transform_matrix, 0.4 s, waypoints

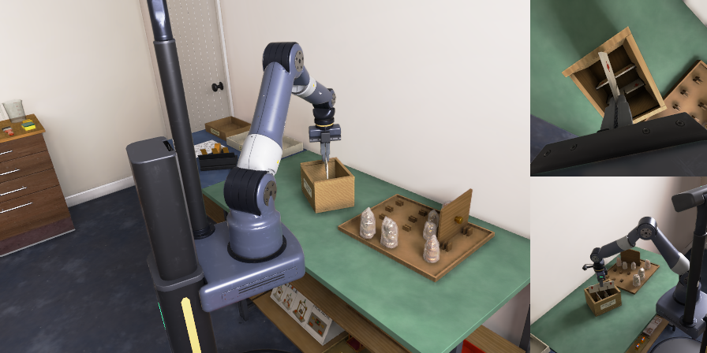R 473 318 173, 1 0 -100, 89 -45 1, 3. Base. Camera -238 -882 782, 33 84 -43, 91 -40 -9
matrix: 0.454 0.891 0.006 0.473 0.891 -0.454 -0.003 0.318 0.000 0.006 -1.000 0.173; gripper: 0.003
base: 0.000 0.000 0.000

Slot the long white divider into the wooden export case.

matrix: 0.223 0.975 0.008 0.474 0.975 -0.223 0.001 0.318 0.003 0.007 -1.000 0.114; gripper: 0.000
